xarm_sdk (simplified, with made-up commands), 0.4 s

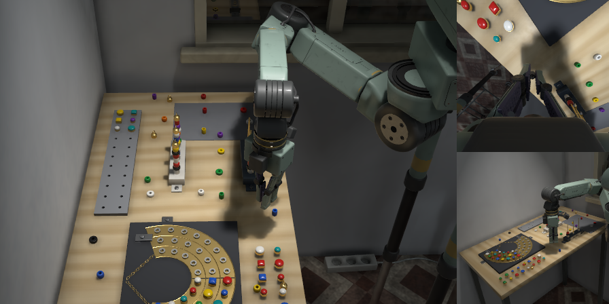R 531 97 876, 0 0 -100, 78 -63 0, 8. Camera 652 953 1731, -4 -76 -65, -100 3 2
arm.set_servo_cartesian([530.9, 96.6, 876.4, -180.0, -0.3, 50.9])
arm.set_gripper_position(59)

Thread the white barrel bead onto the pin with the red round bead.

arm.set_servo_cartesian([538.3, 53.3, 910.7, -180.0, 0.1, 32.6])
arm.set_gripper_position(3)
